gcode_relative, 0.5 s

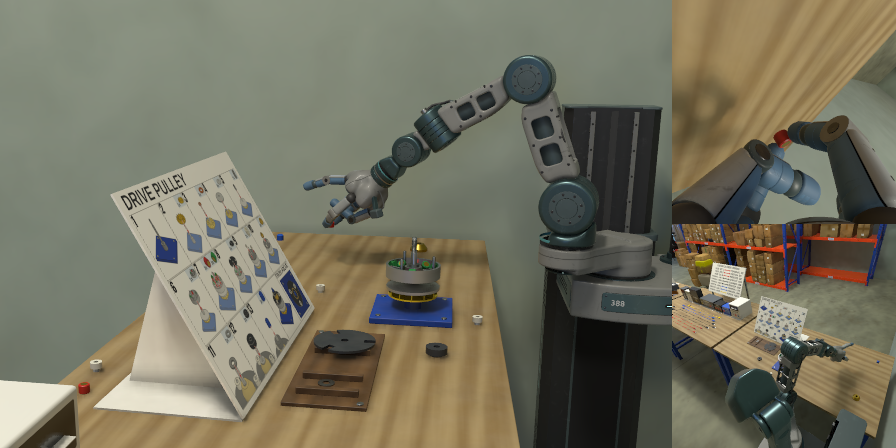R 23 -633 103, -26 -69 -68, -24 -63 74, 53, tips 0 29 121, 19 0 159, 0 100 154, -13 0 159. Base. Camera 1803 -358 473, -97 -15 -21, -15 99 1

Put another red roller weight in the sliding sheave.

G91 G1 X42.6 Y117.0 Z41.1 A0.0 B0.1 C5.7 S52.6
